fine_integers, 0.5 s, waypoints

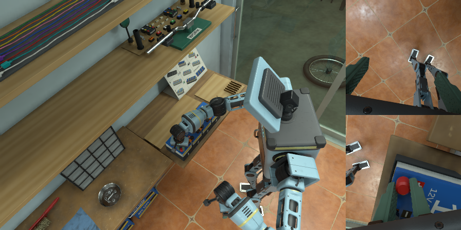R 566 6 122, 0 0 -100, 100 -7 0, 21. L 312 381 230, 0 0 -100, 15 -99 0, 104. Base. Camera 357 728 1474, 17 -59 -79, -98 -10 -14
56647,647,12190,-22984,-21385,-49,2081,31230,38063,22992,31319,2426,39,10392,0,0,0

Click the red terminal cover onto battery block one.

56735,703,12390,-22984,-21385,-49,3081,31245,38083,22932,31319,2423,18,10392,13,-5,-3
